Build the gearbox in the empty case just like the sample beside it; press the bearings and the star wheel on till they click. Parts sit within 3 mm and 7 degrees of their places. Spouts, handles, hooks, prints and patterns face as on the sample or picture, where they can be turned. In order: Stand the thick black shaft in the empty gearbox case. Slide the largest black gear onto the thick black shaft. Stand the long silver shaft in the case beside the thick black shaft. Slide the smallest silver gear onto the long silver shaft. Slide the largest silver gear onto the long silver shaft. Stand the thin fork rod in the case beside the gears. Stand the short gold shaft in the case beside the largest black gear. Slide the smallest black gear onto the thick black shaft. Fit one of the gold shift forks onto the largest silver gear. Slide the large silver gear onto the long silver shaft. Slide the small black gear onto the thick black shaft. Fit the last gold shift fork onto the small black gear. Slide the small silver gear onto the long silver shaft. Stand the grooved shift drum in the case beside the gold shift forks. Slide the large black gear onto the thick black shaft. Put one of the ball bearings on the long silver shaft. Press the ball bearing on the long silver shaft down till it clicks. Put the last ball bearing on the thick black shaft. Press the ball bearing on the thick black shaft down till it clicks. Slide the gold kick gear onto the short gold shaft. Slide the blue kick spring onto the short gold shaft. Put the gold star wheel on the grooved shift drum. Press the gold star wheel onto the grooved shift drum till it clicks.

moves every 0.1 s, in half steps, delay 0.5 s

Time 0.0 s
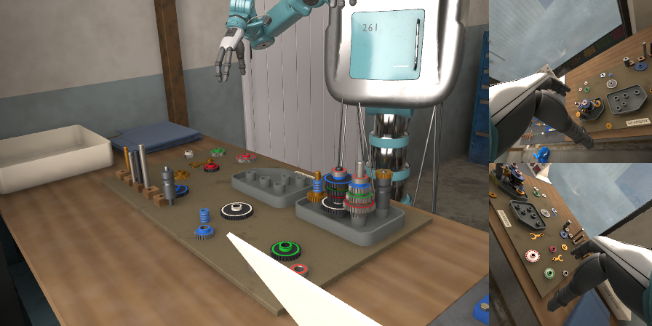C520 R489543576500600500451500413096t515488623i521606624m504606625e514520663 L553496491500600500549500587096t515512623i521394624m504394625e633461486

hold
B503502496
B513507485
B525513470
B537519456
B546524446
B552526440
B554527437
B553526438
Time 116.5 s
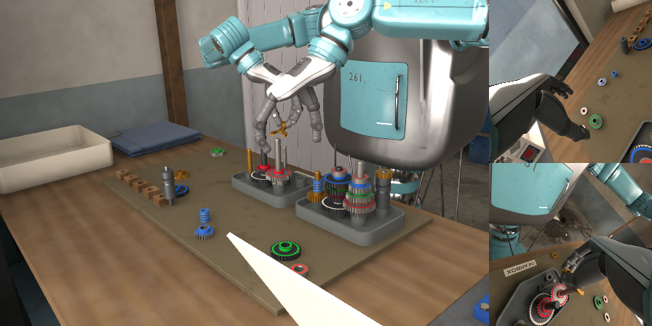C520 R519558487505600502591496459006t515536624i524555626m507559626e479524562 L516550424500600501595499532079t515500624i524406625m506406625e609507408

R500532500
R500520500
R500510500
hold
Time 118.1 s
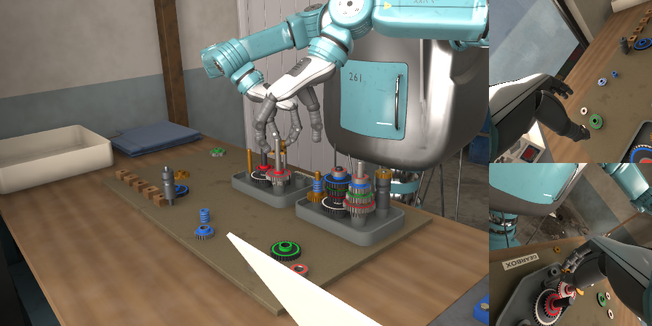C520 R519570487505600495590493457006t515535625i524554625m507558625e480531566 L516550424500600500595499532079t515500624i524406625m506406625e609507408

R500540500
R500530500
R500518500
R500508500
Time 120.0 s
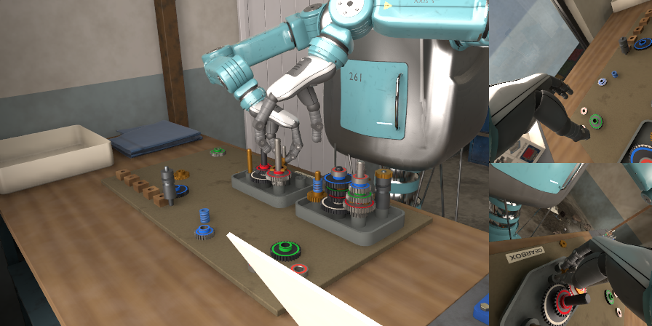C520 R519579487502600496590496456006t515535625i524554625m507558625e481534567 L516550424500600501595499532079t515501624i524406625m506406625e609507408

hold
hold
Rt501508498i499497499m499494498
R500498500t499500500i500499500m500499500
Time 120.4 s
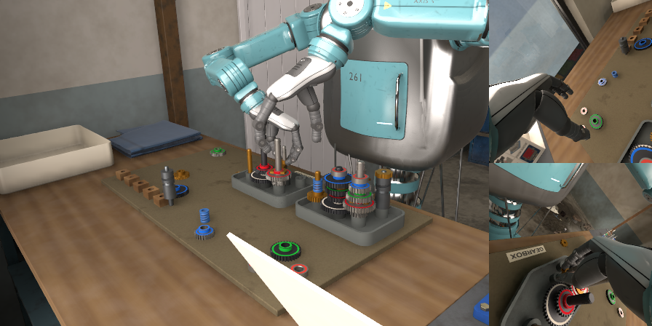C520 R519581487502600496590496456006t515536624i524555625m507559625e481535567 L516550424500600501595499532079t515500624i524406625m506406625e609507408

Rt500499500i500501500m500501500
Rt500499500i500502500m500502500
Rt500499500i500503500m500502500
Rt500498500i500503500m500503500
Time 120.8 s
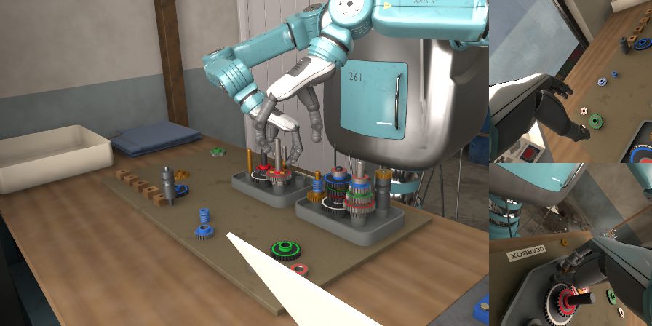C520 R519582487502600496590496456006t515536624i524555625m507559625e481535567 L516550424500600500595499532079t515500624i524406625m506406625e609507408

Rt500492500i501511500m500509500
Ri500510500m500508500
Ri499507500m500504500
Ri499502500
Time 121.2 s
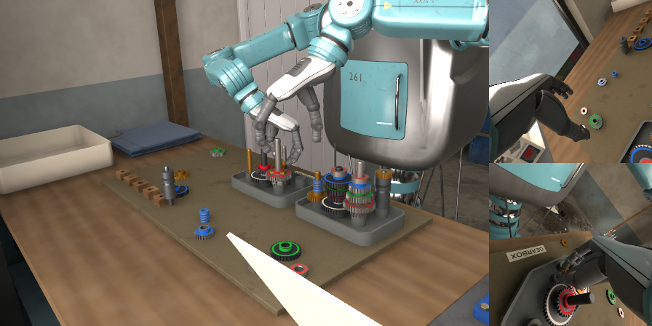C520 R519581487502600496590496456010t515534625i524557625m507561625e481535567 L516550424500600500595499532079t515501624i524406625m506406625e609507408

R500492500t500496500i500503500m499501500
R500478500t500491500i500508500m499507500
R497458505500502500500t500486500i500514500m500513500
R491438516502506501500t500486500i500514500m500514500
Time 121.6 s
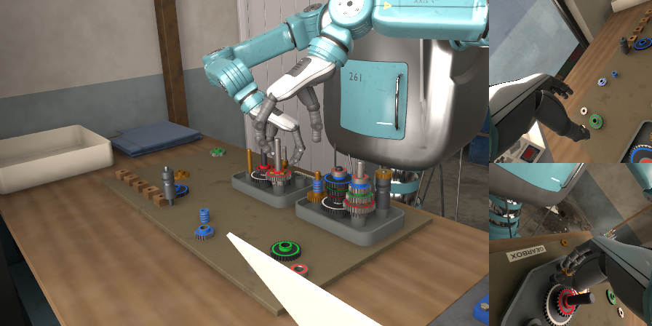C520 R519581487502600496590496456024t515528625i525566625m507568625e481535567 L516550424500600500595499532079t515500624i524406625m506406625e609507408

R479438537502514501500
R462454564502524501500e488468585
R447482585501532498500e496474613
R441504593501534498500
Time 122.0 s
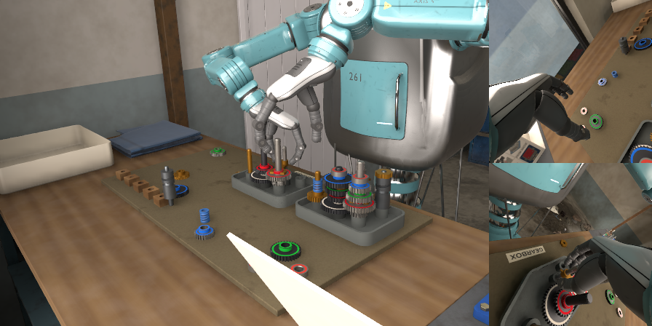C520 R519579487502600496590496456033t515523625i524571626m506571626e481534567 L516550424500600501595499532079t515500624i524406625m506406625e609507408

R443518594503534500500
R444520593502534501500
R442522591502534501500
R441522593503534500500
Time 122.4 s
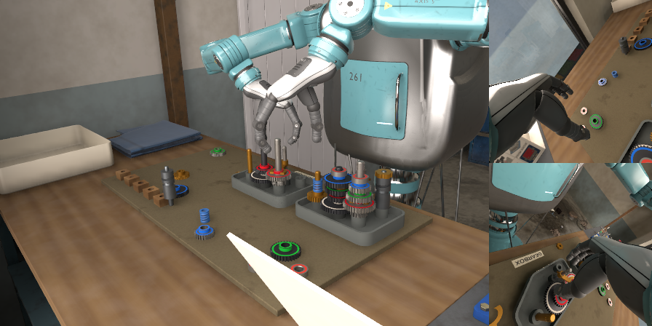C520 R514568495501600496585497448059t515510625i524584626m506584625e479528576 L516550423500600501595499532079t515500624i524406625m506406625e609507408

R442522591503534500500
R442522591503534500500
R444522593503534500500
R443522594503534500500
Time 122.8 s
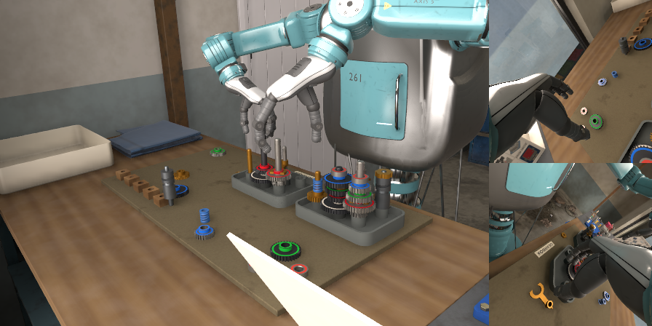C520 R502570514500600497570497428060t515509625i524584626m506584625e482525602 L516550424500600501595499532079t515500624i524406625m506406625e609507408

R442528591503534500500
R444536588503532500500
R452544574502528501500
R467552553502520501500
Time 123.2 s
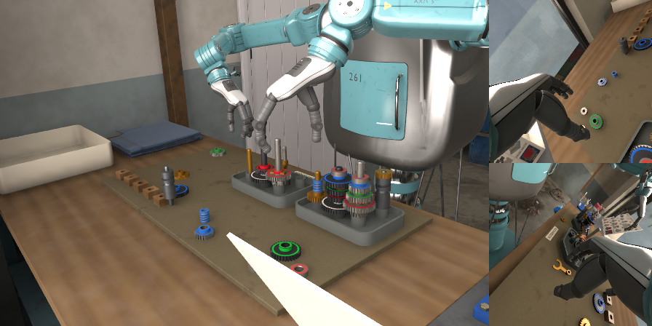C520 R489575536500600498547498412060t515509625i524584626m506584625e495517626 L516550424500600501595499532079t515500624i524406625m506406625e609507408

R482550529502510501500
R492536511
R499520502
hold
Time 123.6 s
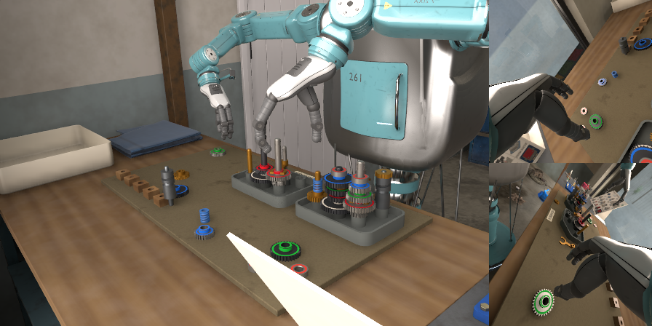C520 R478581552500600499528499404060t515509625i524584626m506584625e503511633 L516550424500600501595499532079t515500624i524406625m506406625e609507408

hold
hold
hold
R500500500
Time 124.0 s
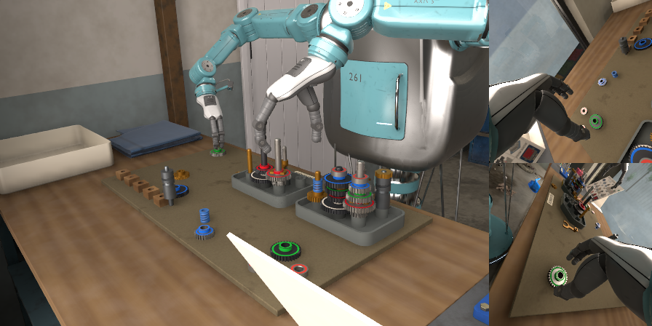C520 R474590560500600500519500402060t515509625i524584626m506584625e504511634 L516550424500600501595499532079t515500624i524406625m506406625e609507408

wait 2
R501516498498502499500t500506500i500495500m500495500
R501530498
R501530498i500495500m500495500
R502522501t500504500i500495500m500495500
R502512501t500504500i500495500m500495500
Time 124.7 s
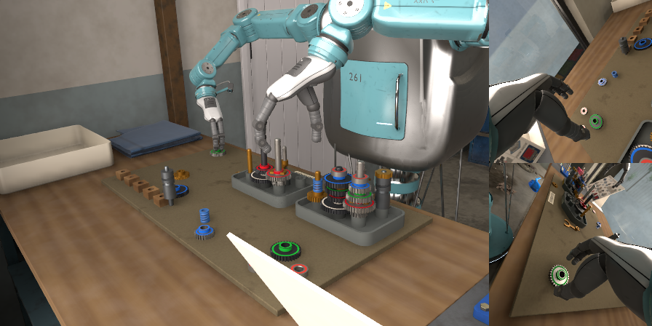C520 R474591560499600500519500402060t515509625i524584626m506584625e504511634 L516550424500600500595499532079t515500624i524406625m506406625e609507408

R500504500t500504500i500495500m500495500
Rt500504500i500494500m500495500
Rt500505500i500494500m500495500
R498502499500500500500i500494500m500494500
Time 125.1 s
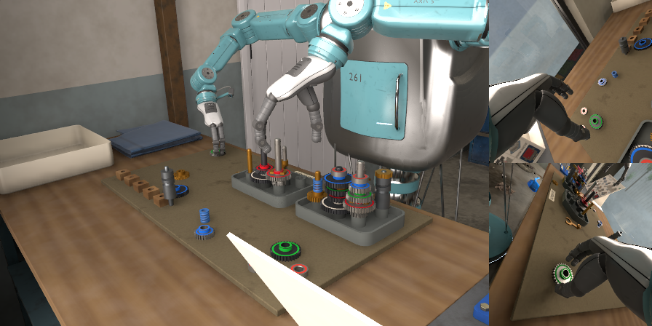C520 R474596559500600499518499402050t515515625i524579626m506579626e502513633 L516550424500600500595499532079t515500624i524406625m506406625e609507408

Rt500501500i499500500m500497500
Rt500506499i499497499m500498499
R500502500t501512498i499495499m500496498
Rt501516497i499493498m500494498
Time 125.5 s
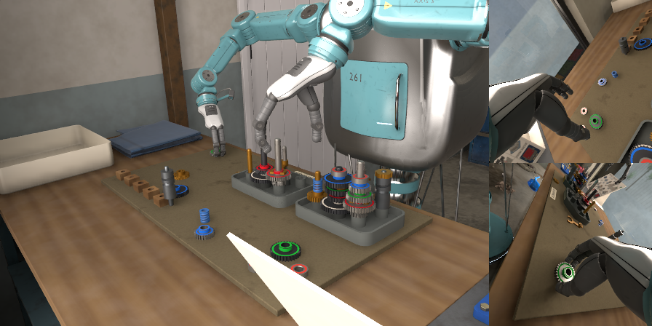C520 R474597560500600500518500402043t515516625i524574626m506574626e502513633 L516550424500600500595499532079t515500624i524406625m506406625e609507408

hold
Rt501515497i499492498m500493498
hold
hold
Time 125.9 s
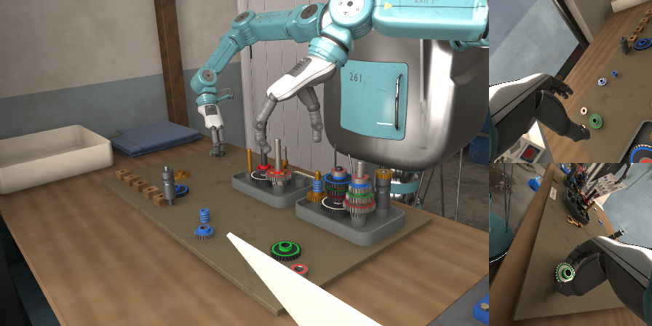C520 R474597560500600500518500402040t515516625i524571626m506571626e502513633 L516550424500600501595499532079t515501624i524406625m506406625e609507408

R500484500
R501468496
R507446483
R517434466
R529434439
R538444416
R544454404
